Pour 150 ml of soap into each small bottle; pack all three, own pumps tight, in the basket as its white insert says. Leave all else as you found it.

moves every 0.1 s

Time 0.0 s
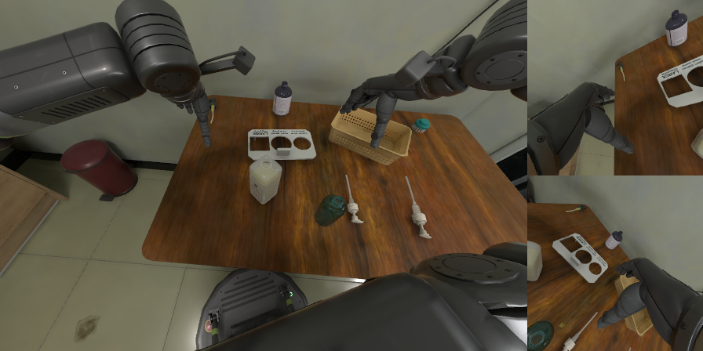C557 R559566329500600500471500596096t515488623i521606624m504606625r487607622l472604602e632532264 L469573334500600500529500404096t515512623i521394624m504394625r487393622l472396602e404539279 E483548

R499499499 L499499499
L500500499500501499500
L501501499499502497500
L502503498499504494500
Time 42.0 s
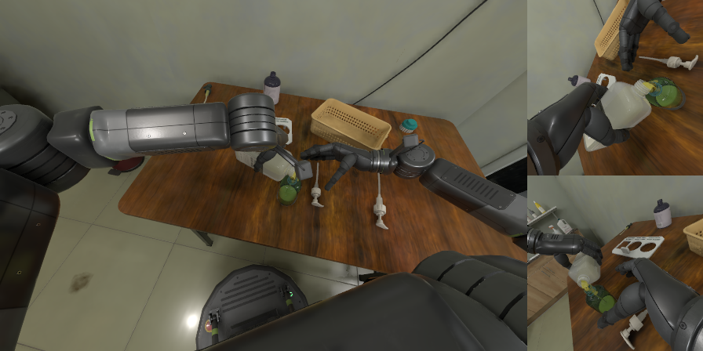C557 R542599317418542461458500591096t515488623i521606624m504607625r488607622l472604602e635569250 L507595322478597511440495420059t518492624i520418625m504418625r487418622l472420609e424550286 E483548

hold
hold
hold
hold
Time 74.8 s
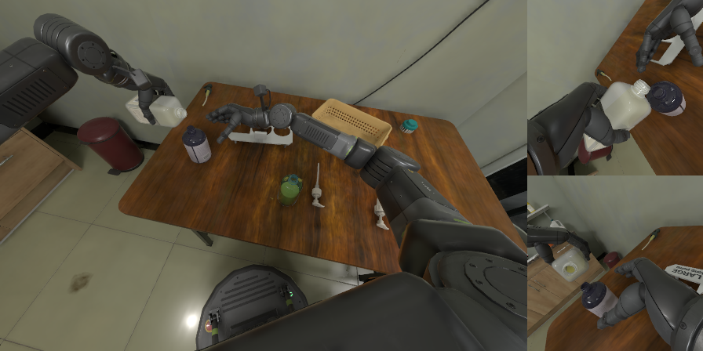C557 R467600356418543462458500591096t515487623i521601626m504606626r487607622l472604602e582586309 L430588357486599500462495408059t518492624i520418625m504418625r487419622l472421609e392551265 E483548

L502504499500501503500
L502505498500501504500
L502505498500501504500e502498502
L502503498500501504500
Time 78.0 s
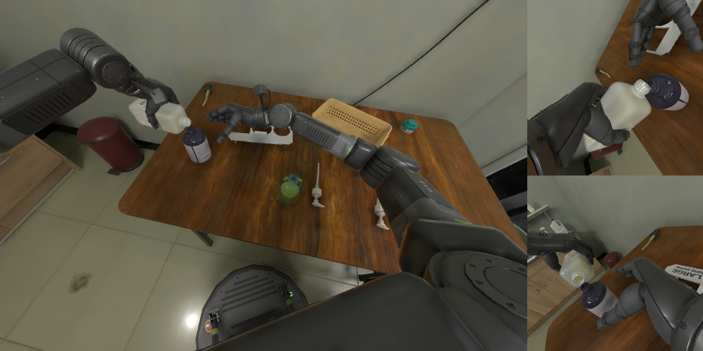C557 R467600356418543462458500591096t515487623i521601626m504606626r487607622l472604602e582586309 L430592356473596503461492408059t518492624i520418625m504418625r487419622l472421609e393551266 E483548

hold
hold
L500498499501500501500
hold
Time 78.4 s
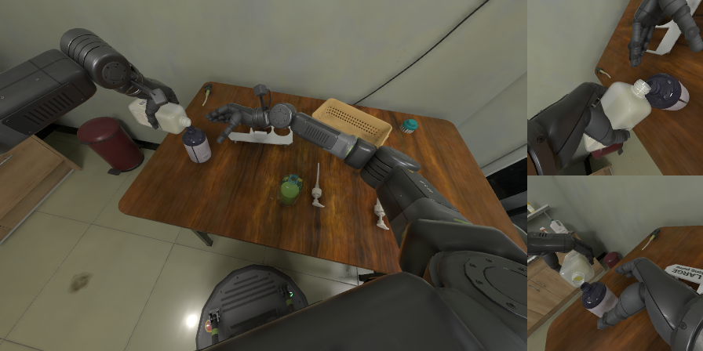C557 R467600356418543462458500591096t515487623i521601626m504606626r487607622l472604602e582586309 L430592356472596504461493408059t518492624i520418625m504418625r487419622l472421609e393551266 E483548

hold
L500497498
hold
hold
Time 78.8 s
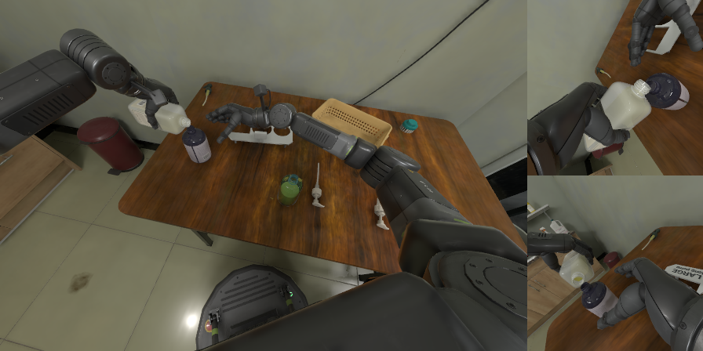C557 R467600356418543462458500591096t515487623i521601626m504606626r487607622l472604602e582586309 L430592356472596504461493408059t518492624i520418625m504418625r487419622l472421609e393551266 E483548

L501497499
L501497499500500501500
hold
hold
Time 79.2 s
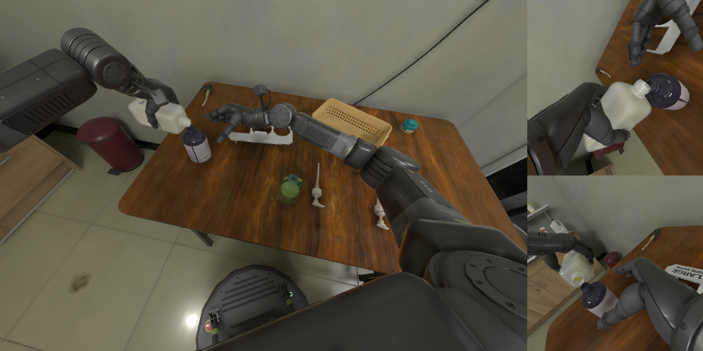C557 R467600356418543462458500591096t515487623i521601626m504606626r487607622l472604602e582586309 L430592356471596504461492408059t518492624i520418625m504418625r487419622l472421609e393551266 E483548

hold
L500498499501500501500
hold
L500497499
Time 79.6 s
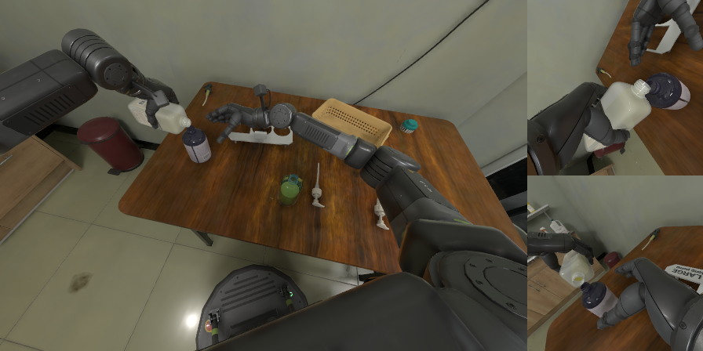C557 R467600356418543462458500591096t515487623i521601626m504606626r487607622l472604602e582586309 L430592356471595505461493408059t518492624i520418625m504418625r487419622l472421609e393551266 E483548

hold
hold
hold
hold
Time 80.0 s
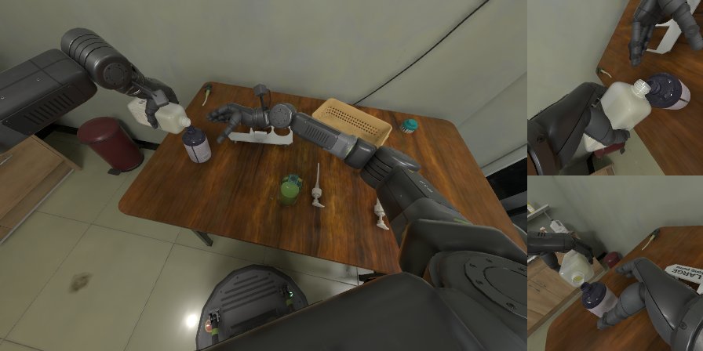C557 R467600356418543462458500591096t515487623i521601626m504606626r487607622l472604602e582586309 L430591356471596505461493408059t518492624i520418625m504418625r487419622l472421609e393551266 E483548

L501498499500500501500
hold
L501497499
hold
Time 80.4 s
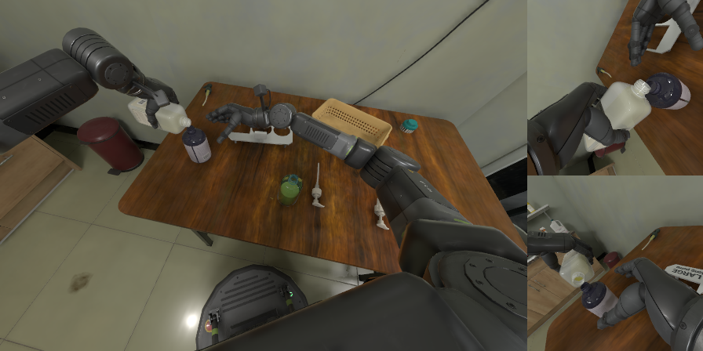C557 R467600356418543462458500591096t515487623i521601626m504606626r487607622l472604602e582586309 L430591356470595504461492408059t518492624i520418625m504418625r487419622l472421609e393550266 E483548

hold
hold
L500497498501500501500
hold
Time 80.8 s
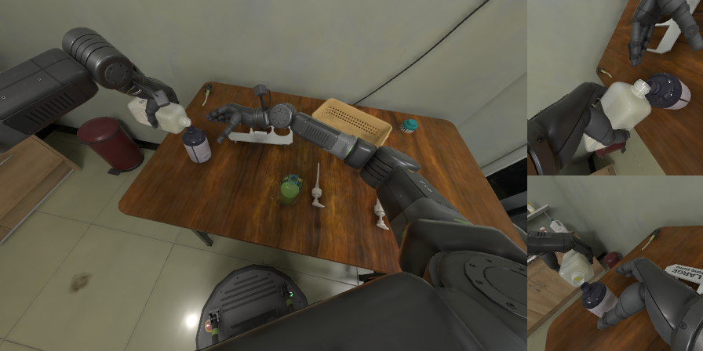C557 R467600356418543462458500591096t515487623i521601626m504606626r487607622l472604602e582586309 L430591356469595505461492408059t518492624i520418625m504418625r487419622l472421609e393550266 E483548

L500496499501499501500
L500496499501499501500
hold
hold
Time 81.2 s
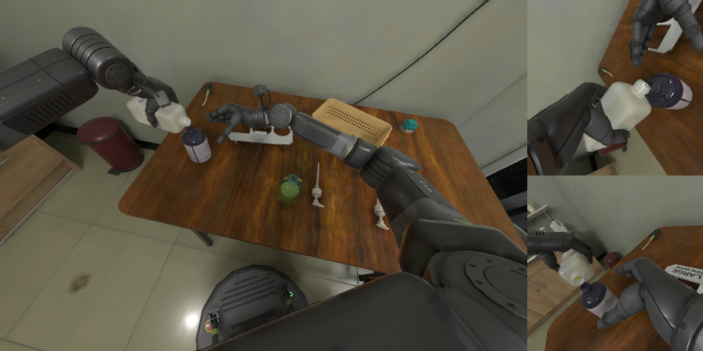C557 R467600356418543462458500591096t515487623i521601626m504606626r487607622l472604602e582586309 L430590356468595506462493408059t518492624i520418625m504418625r487419622l472421609e393550266 E483548

hold
L500499499500500499500
L500500499499500498500
L499501499498500495500
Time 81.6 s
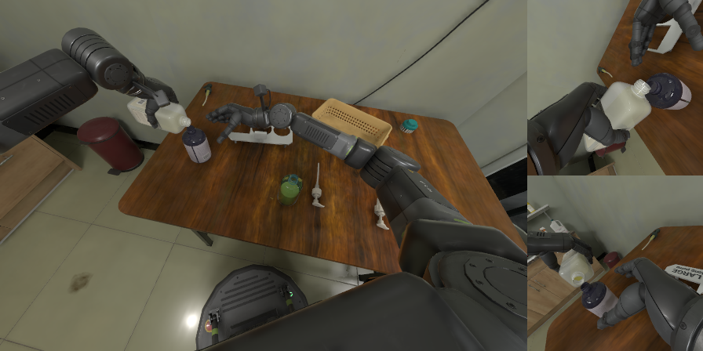C557 R467600356418543462458500591096t515487623i521601626m504606626r487607622l472604602e582586309 L430591356470595505462493408059t518492624i520418625m504418625r487419622l472421609e393550266 E483548

L499501500497500493500
L499502500497500492500
L500502500497501492500
L500502499
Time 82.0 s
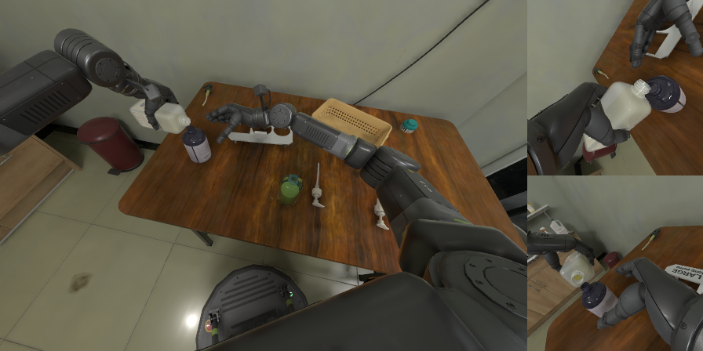C557 R467600356418543462458500591096t515487623i521601626m504606626r487607622l472604602e582586309 L430593356481598501460493408059t518492624i520418625m504418625r487419622l472421609e393552266 E483548

L500499499499500498500
L501497499501500501500
L501495499502500503500
L501495499502500504500
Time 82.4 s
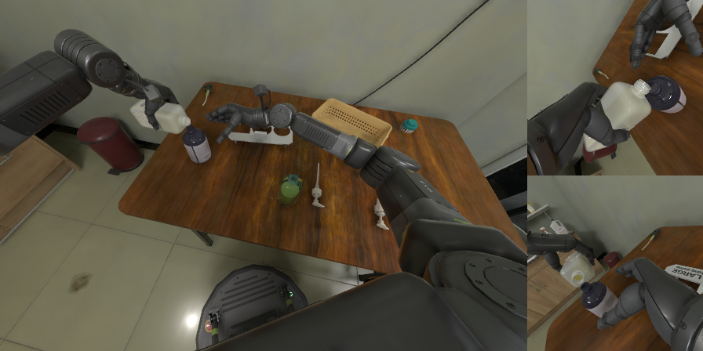C557 R467599356418543462458500591096t515487623i521601626m504606626r487607622l472604602e582586309 L430593356479598502461493408059t518492624i520418625m504418625r487419622l472421609e393553266 E483548

L500495498501500504500
L501496498501500504500
L501496499501500504500
L501496499501500503500
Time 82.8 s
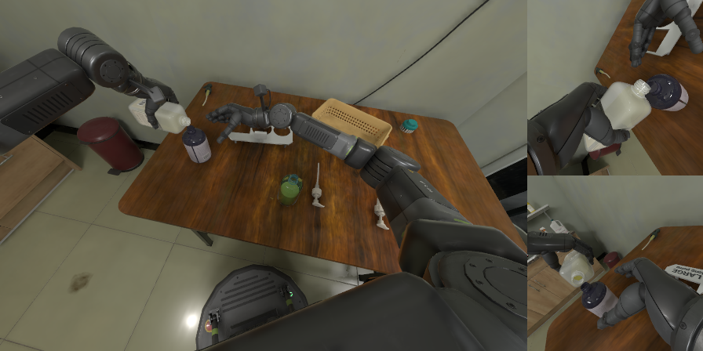C557 R467600356418543462458500591096t515487623i521601626m504606626r487607622l472604602e582586309 L430592357474597503461492408059t518492624i520418625m504418625r487419622l472421609e393551266 E483548

L500496499501500503500
L501497498501500502500
L501497498501500502500
L501497499501500502500
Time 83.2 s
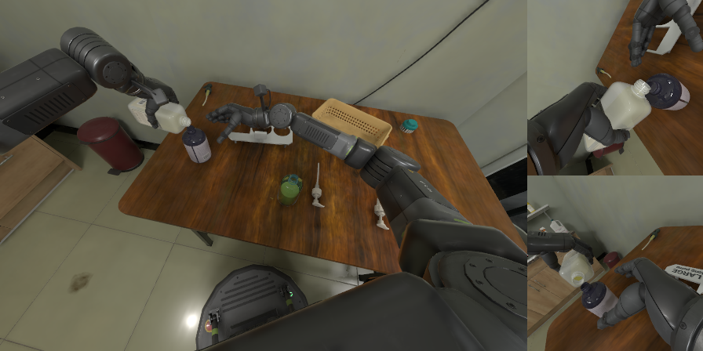C557 R467600356418543462458500591096t515487623i521601626m504606626r487607622l472604602e582586309 L430591356471596504461492408059t518492624i520418625m504418625r487419622l472421609e393551266 E483548

L500497499
hold
hold
hold
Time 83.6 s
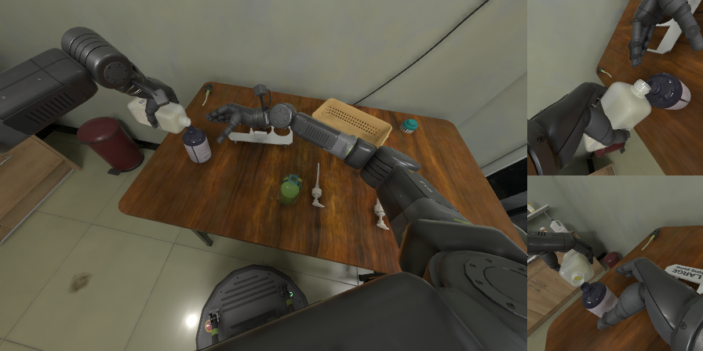C557 R467600356418543462458500591096t515487623i521601626m504606626r487607622l472604602e582586309 L430591356470595504461492408059t518492624i520418625m504418625r487419622l472421609e393551266 E483548

L501497499501500501500
hold
hold
L500497499
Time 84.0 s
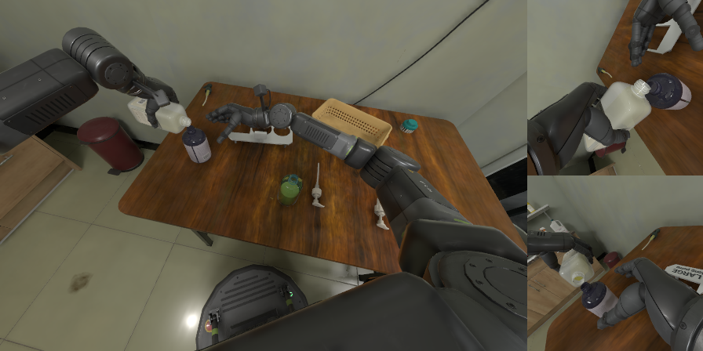C557 R467600356418543462458500591096t515487623i521601626m504606626r487607622l472604602e582586309 L430591356470595505461493408059t518492624i520418625m504418625r487419622l472421609e393551266 E483548

hold
hold
L500497499500500501500
hold
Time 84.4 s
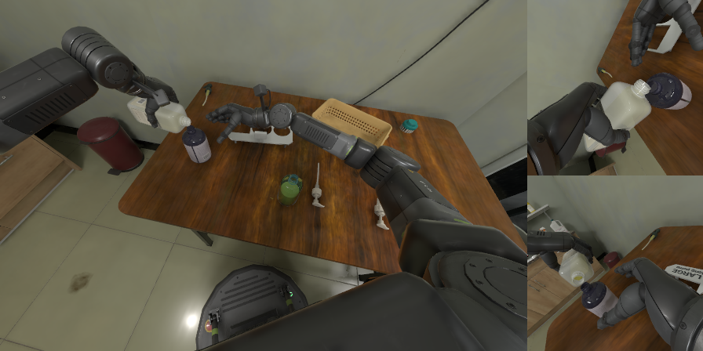C557 R467600356418543462458500591096t515487623i521601626m504606626r487607622l472604602e582586309 L430591356469595505461492408059t518492624i520418625m504418625r487419622l472421609e393551266 E483548

hold
hold
L501498498
hold
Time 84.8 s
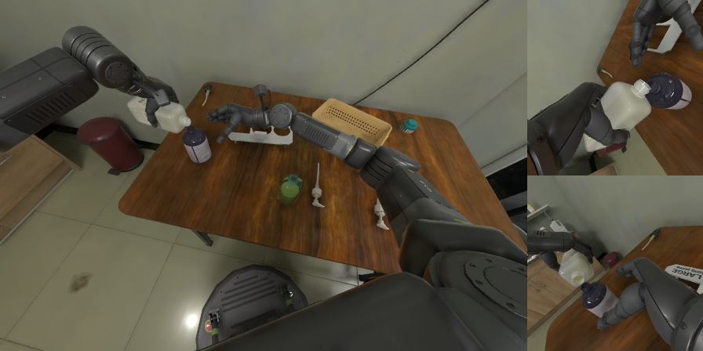C557 R467600356418543462458500591096t515487623i521601626m504606626r487607622l472604602e582586309 L431591356469595505461492408059t518492624i520418625m504418625r487419622l472421609e393550266 E483548

hold
L500499499
hold
hold
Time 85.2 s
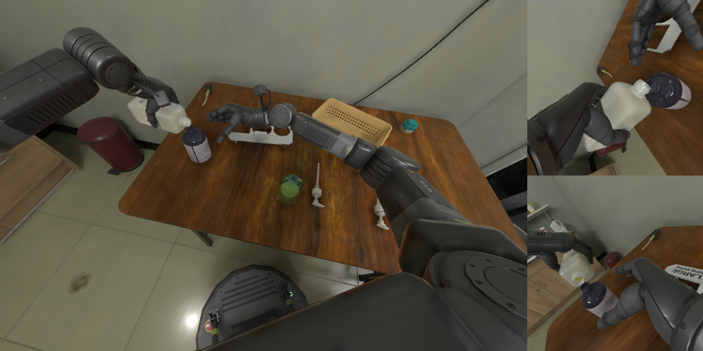C557 R467600356418543462458500591096t515487623i521601626m504606626r487607622l472604602e582586309 L430591356469595505461492408059t518492624i520418625m504418625r487419622l472421609e393551266 E483548

L500498499501500501500
hold
hold
L500497498
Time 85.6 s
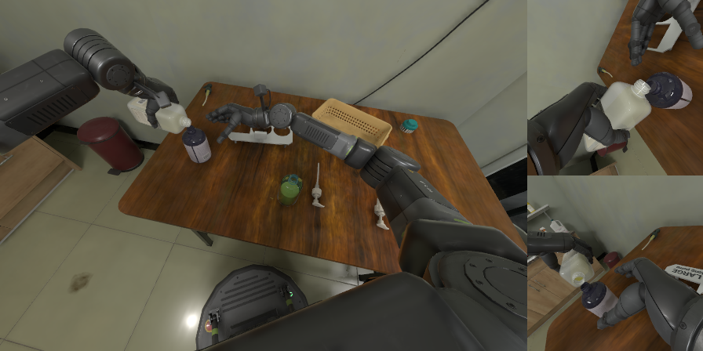C557 R467600356418543462458500591096t515487623i521601626m504606626r487607622l472604602e582586309 L430591356468595506462493408059t518492624i520418625m504418625r487419622l472421609e393551266 E483548

hold
hold
hold
hold
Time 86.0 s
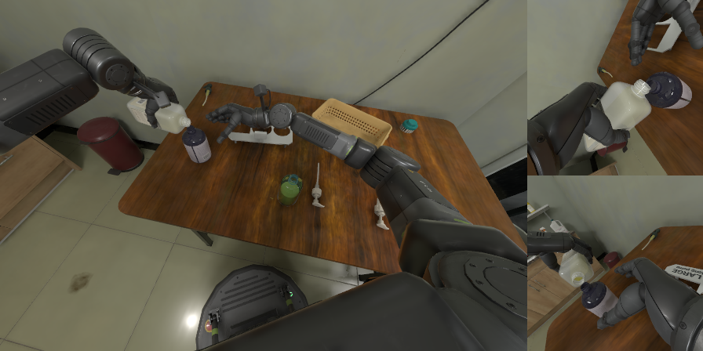C557 R467600356418543462458500591096t515487623i521601626m504606626r487607622l472604602e582586309 L430591356468595506462493408059t518492624i520418625m504418625r487419622l472421609e393551266 E483548

hold
L501497499500500501500
Le501496501
hold
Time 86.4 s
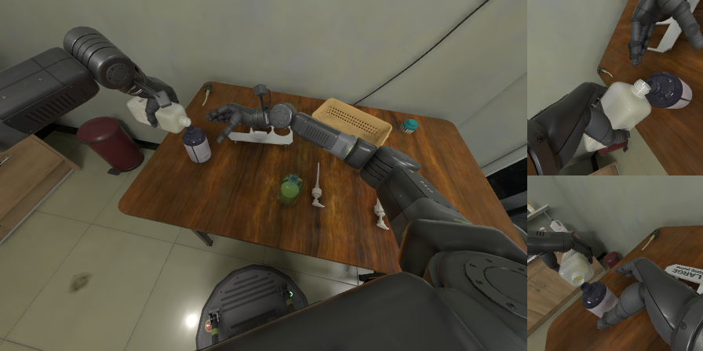C557 R467599356418542462458500591096t515487623i521601626m504606626r487607622l472604602e582586309 L430590356467594506462492408059t518492624i520418625m504418625r487419622l472421609e393550266 E483548

hold
hold
hold
L500498499501500501500
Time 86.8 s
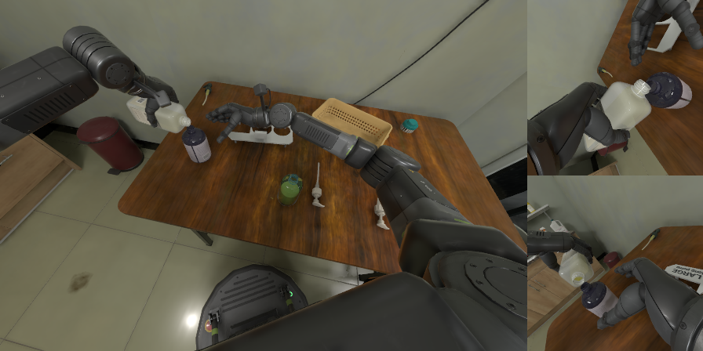C557 R467599356418543462458500591096t515487623i521601626m504606626r487607622l472604602e583586309 L430590356467594506462492408059t518492624i520418625m504418625r487419622l472421609e393549266 E483548

hold
hold
hold
hold
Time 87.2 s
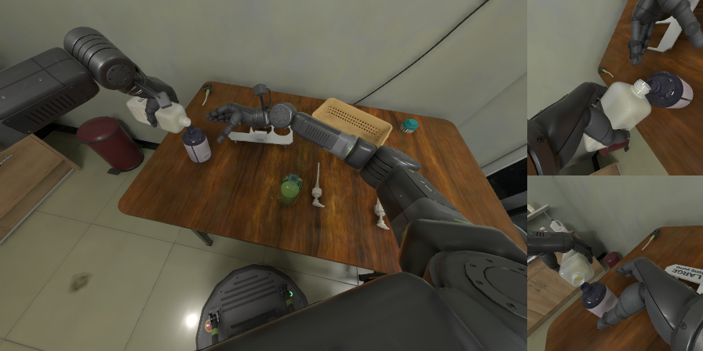C557 R467599356418543462458500591096t515487623i521601626m504606626r487607622l472604602e583586309 L430590356467594506462493408059t518492624i520418625m504418625r487419622l472421609e393549266 E483548

hold
L500497499
hold
hold
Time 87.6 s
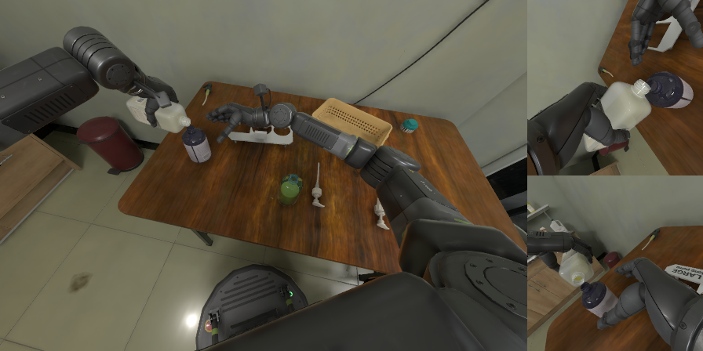C557 R467599356418543462458500591096t515487623i521601626m504606626r487607622l472604602e583586309 L430590356467594506462493408059t518492624i520418625m504418625r487419622l472421609e393549266 E483548

hold
hold
L501497499500500501500
hold
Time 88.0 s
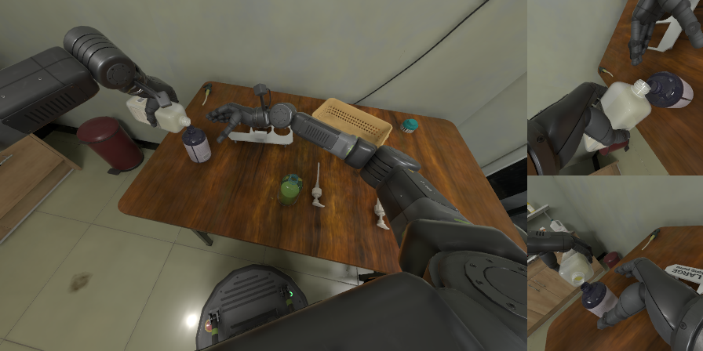C557 R467599356418543462458500591096t515487623i521601626m504606626r487607622l472604602e583586309 L430590356466594506462492408059t518492624i520418625m504418625r487419622l472421609e393549266 E483548

hold
hold
hold
hold
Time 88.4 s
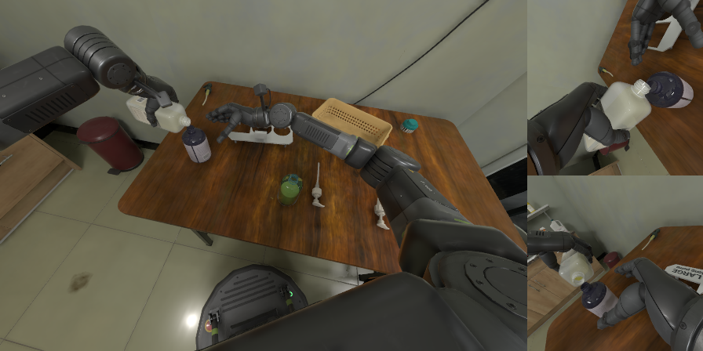C557 R467599356418543462458500591096t515487623i521601626m504606626r487607622l472604602e583586309 L430590356466594506462492408059t518492624i520418625m504418625r487419622l472421609e393549266 E483548

hold
L500497499501500501500
hold
hold
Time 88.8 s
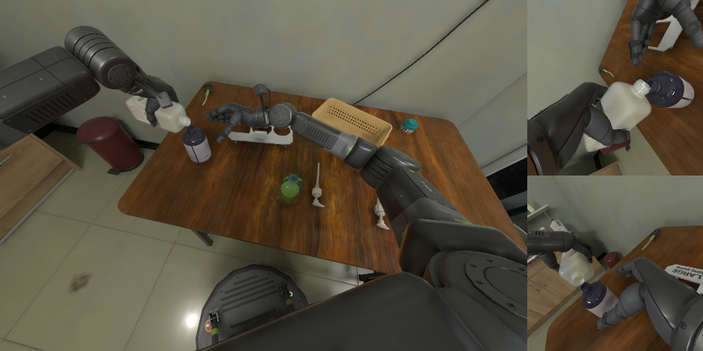C557 R467599356418543462458500591096t515487623i521601626m504606626r487607622l472604602e583586309 L430590356465594507462492408059t518492624i520418625m504418625r487419622l472421609e393549266 E483548

hold
hold
hold
hold
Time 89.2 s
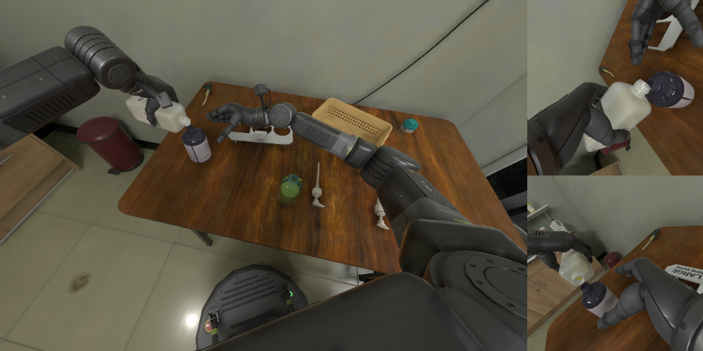C557 R467599356418543462458500591096t515487623i521601626m504606626r487607622l472604602e583586309 L430590356465594507462492408059t518492624i520418625m504418625r487419622l472421609e393549266 E483548

hold
L501497498
L501497498500500501500
hold
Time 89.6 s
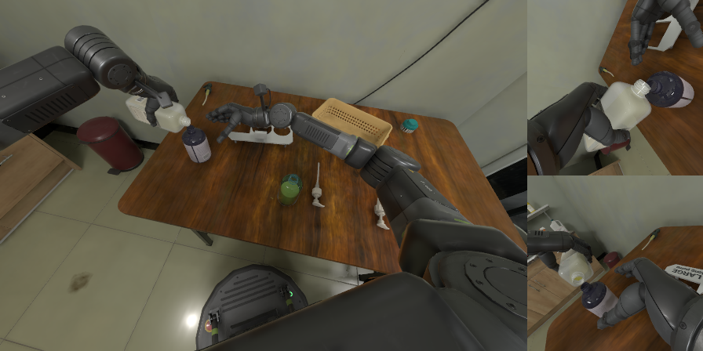C557 R467599356418543462458500591096t515487623i521601626m504606626r487607622l472604602e583586309 L430590356465593507462492408059t518492624i520418625m504418625r487419622l472421609e393549266 E483548

hold
hold
hold
L500498499
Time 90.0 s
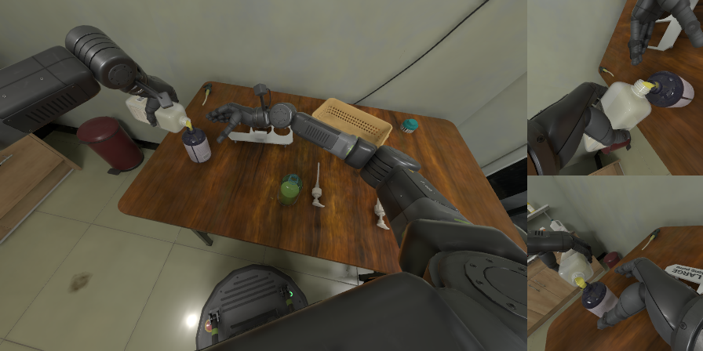C557 R467599356418543462458500591096t515487623i521601626m504606626r487607622l472604602e583586309 L430590356464593507462492408059t518492624i520418625m504418625r487419622l472421609e393549266 E483548

hold
hold
hold
hold
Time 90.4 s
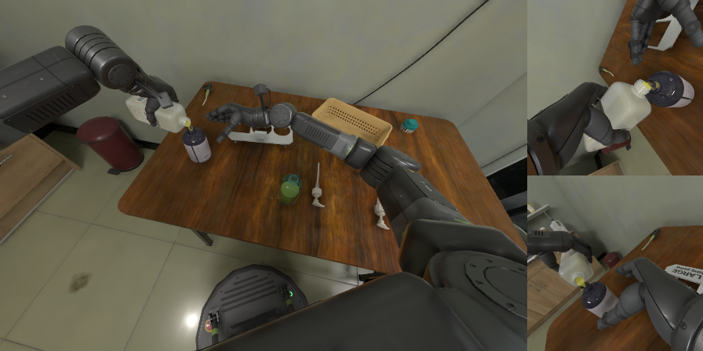C557 R467599356418543462458500591096t515487623i521601626m504606626r487607622l472604602e583586309 L430590356464593507462492408059t518492624i520418625m504418625r487419622l472421609e393549266 E483548

hold
hold
L501497499
hold
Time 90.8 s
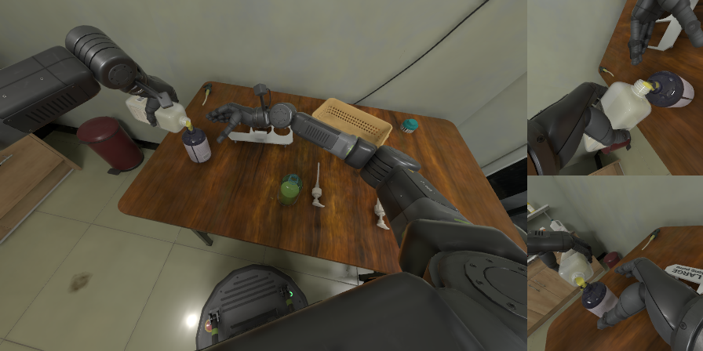C557 R467599356418543462458500591096t515487623i521601626m504606626r487607622l472604602e583586309 L430590356464593507462492408059t518492624i520418625m504418625r487419622l472421609e393549267 E483548

L501496499
L501496498
L501496498501499500500
hold
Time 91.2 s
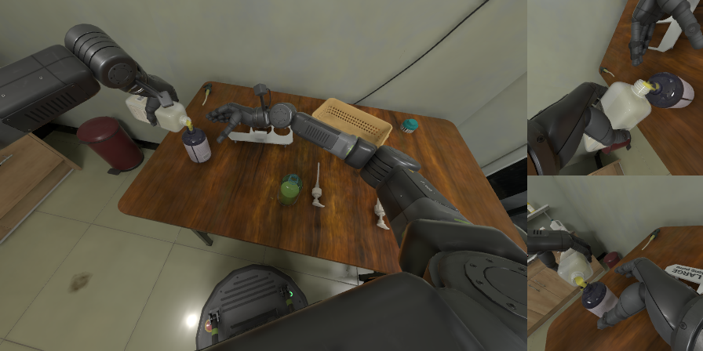C557 R467599356418543462458500591096t515487623i521601626m504606626r487607622l472604602e583586309 L431589356464593507463493408059t518492624i520418625m504418625r487419622l472421609e393548266 E483548

hold
L500498499500500501500
hold
hold
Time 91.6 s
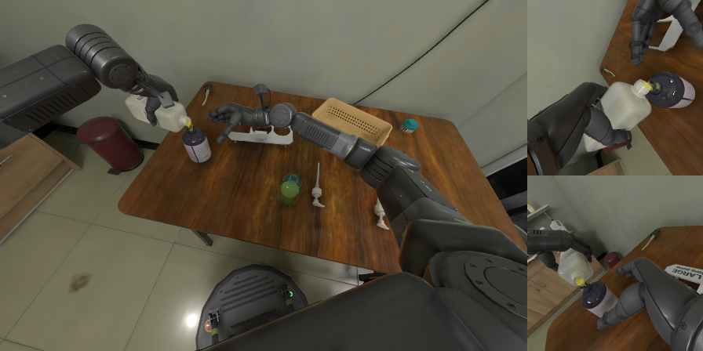C557 R467599356418543462458500591096t515487623i521601626m504606626r487607622l472604602e583586309 L431589356464593507463492407059t518492624i520418625m504418625r487419622l472421609e394548267 E483548

hold
hold
L501497498
hold
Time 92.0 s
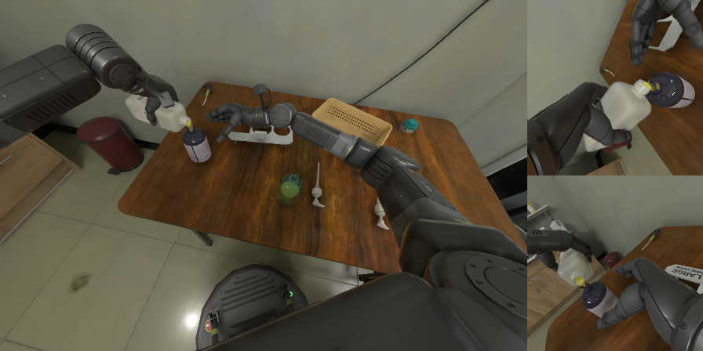C557 R467599356418543462458500591096t515487623i521601626m504606626r487607622l472604602e583586309 L431589356464593507463492408059t518492624i520418625m504418625r487419622l472421609e394548267 E483548

L501497499500500501500
L500498499
hold
hold
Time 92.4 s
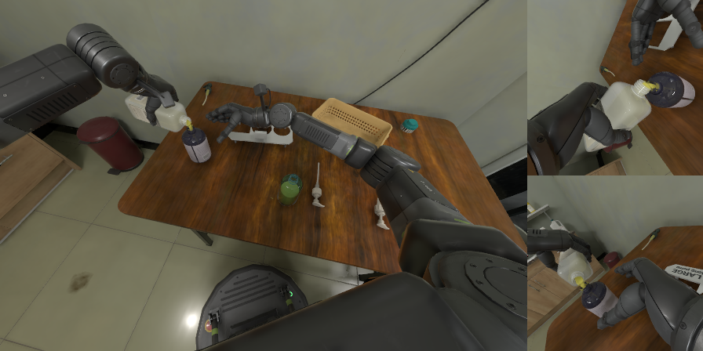C557 R467599356418543462458500591096t515487623i521601626m504606626r487607622l472604602e582586309 L431589356463593507463492408059t518492624i520418625m504418625r487419622l472421609e394548267 E483548

hold
hold
hold
L501497499501500501500
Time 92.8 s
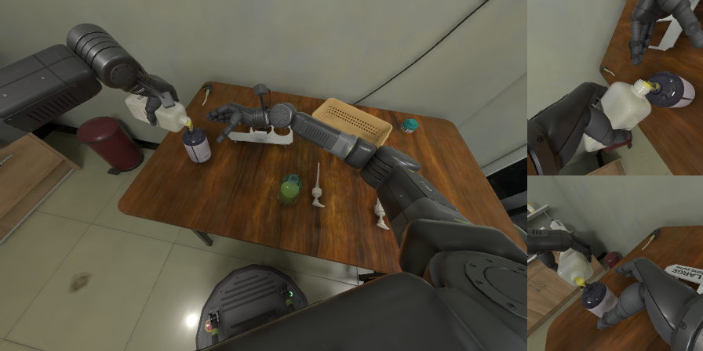C557 R467599356418543462458500591096t515487623i521601626m504606626r487607622l472604602e583586309 L431589356463593507463492408059t518492624i520418625m504418625r487419622l472421609e394548267 E483548

hold
hold
hold
hold
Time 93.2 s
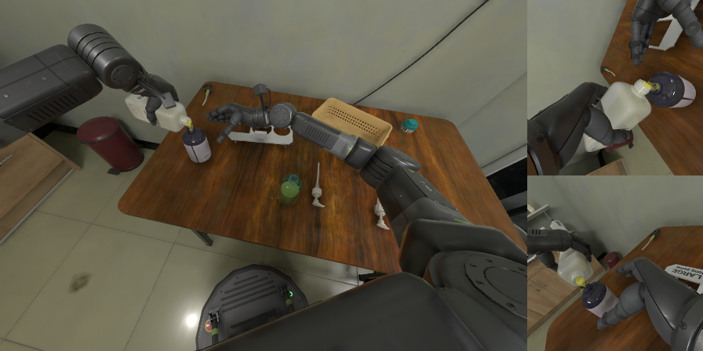C557 R467599356418543462458500591096t515487623i521601626m504606626r487607622l472604602e583586309 L431588356462592508463492407059t518492624i520418625m504418625r487419622l472421609e394548267 E483548

hold
hold
hold
hold
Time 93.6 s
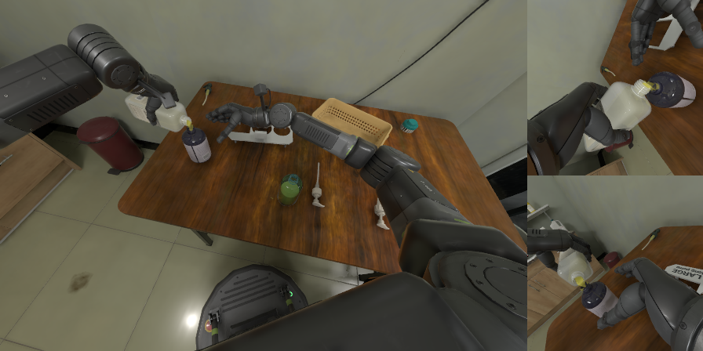C557 R467599356418543462458500591096t515487623i521601626m504606626r487607622l472604602e583586309 L431588356462592508463492407059t518492624i520418625m504418625r487419622l472421609e394548267 E483548

L500497499500500501500
hold
hold
hold
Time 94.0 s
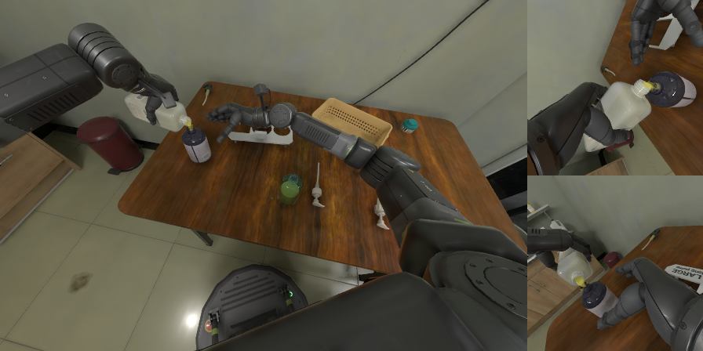C557 R467599356418543462458500591096t515487623i521601626m504606626r487607622l472604602e582586309 L431588356461592507463492407059t518492624i520418625m504418625r487419622l472421609e394548267 E483548

hold
hold
hold
hold
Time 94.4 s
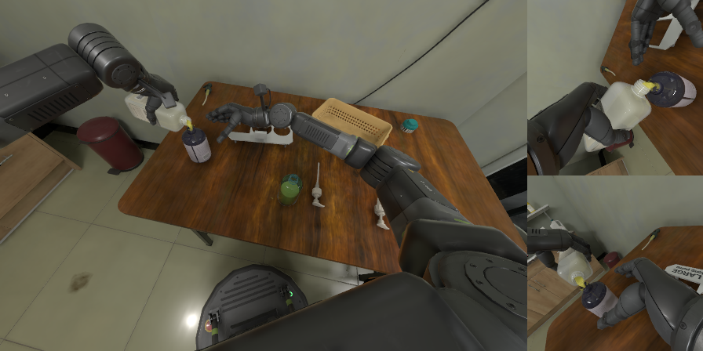C557 R467599356418543462458500591096t515487623i521601626m504606626r487607622l472604602e583586309 L431588356461592507463492407059t518492624i520418625m504418625r487419622l472421609e394548267 E483548

hold
hold
hold
hold
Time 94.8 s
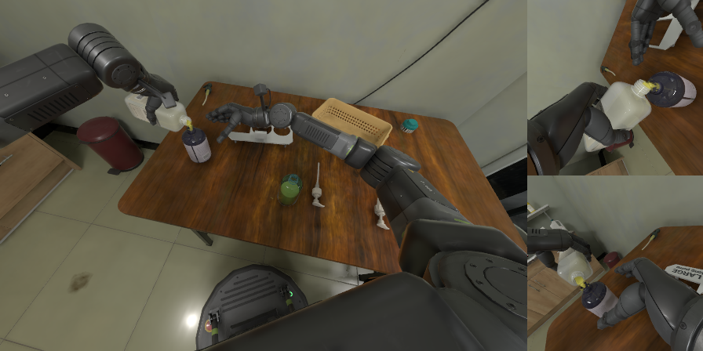C557 R467599356418543462458500591096t515487623i521601626m504606626r487607622l472604602e583586309 L431588356461592507463492407059t518492624i520418625m504418625r487419622l472421609e394548267 E483548

hold
hold
hold
hold
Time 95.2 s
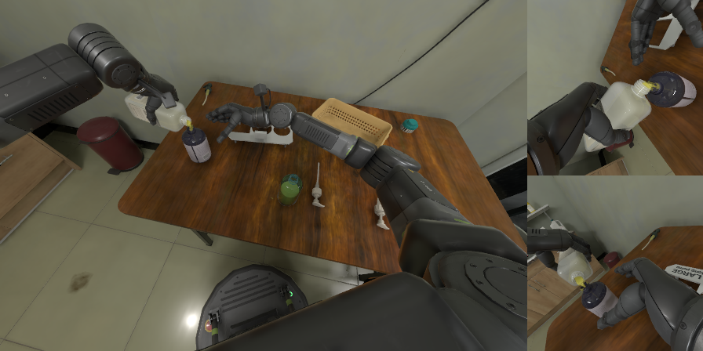C557 R467599356418543462458500591096t515487623i521601626m504606626r487607622l472604602e583586309 L431588356461592507463492407059t518492624i520418625m504418625r487419622l472421609e394548267 E483548

hold
hold
hold
hold
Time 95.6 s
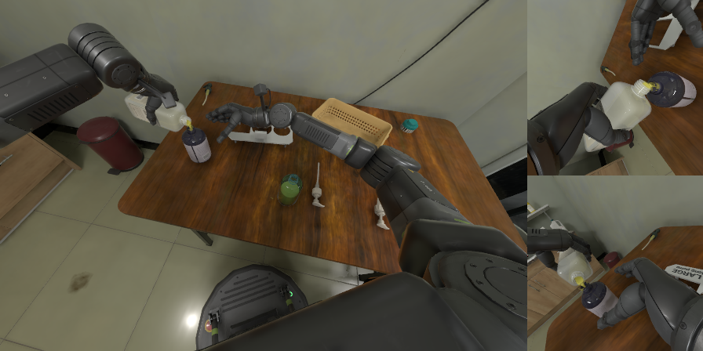C557 R467599356418543462458500591096t515487623i521601626m504606626r487607622l472604602e583586309 L431588356461592507463492407059t518492624i520418625m504418625r487419622l472421609e394548267 E483548

hold
L500499498501501500500
hold
hold
